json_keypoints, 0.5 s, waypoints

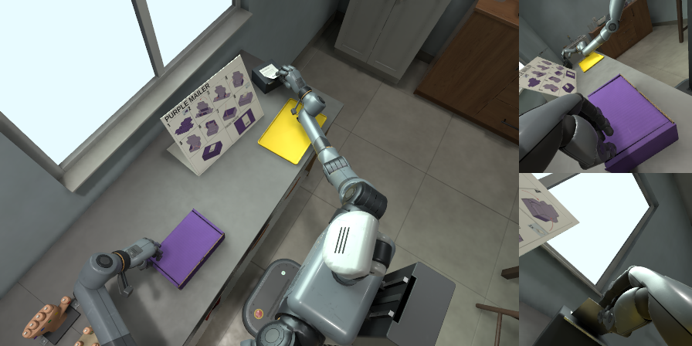R 623 -708 112, 82 -28 -50, 47 -16 87, 0, tips 17 43 122, 24 56 124, 6 57 124, -13 55 121. L 539 222 129, -8 0 -100, 7 100 0, 10, tips 17 -34 123, 25 -60 125, 6 -60 124, -14 -61 121. Camera 189 248 1232, 19 -40 -90, -83 -55 6
{"right": {"points": [524.2, -674.4, 172.2, 618.0, -706.0, 103.6, 627.4, -709.2, 120.9], "thumb": [16.8, 43.0, 121.9], "index": [24.3, 56.1, 124.2], "middle": [5.6, 57.1, 123.7], "ring": [-13.3, 54.6, 120.6]}, "left": {"points": [548.7, 221.9, 249.1, 539.6, 237.4, 129.5, 537.5, 207.4, 129.5], "thumb": [16.9, -33.6, 123.4], "index": [24.7, -60.0, 124.5], "middle": [5.6, -60.4, 124.4], "ring": [-13.8, -60.5, 121.1]}}

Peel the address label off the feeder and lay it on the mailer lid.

{"right": {"points": [534.1, -678.4, 232.1, 628.1, -709.9, 163.6, 637.5, -713.1, 181.0], "thumb": [17.6, 47.1, 120.8], "index": [24.4, 52.0, 122.9], "middle": [5.6, 55.7, 123.1], "ring": [-13.4, 54.0, 120.0]}, "left": {"points": [548.6, 221.9, 249.0, 539.5, 237.6, 129.4, 537.5, 207.1, 129.5], "thumb": [16.9, -33.1, 124.1], "index": [24.6, -59.9, 124.3], "middle": [5.6, -60.6, 124.5], "ring": [-14.2, -60.4, 121.2]}}
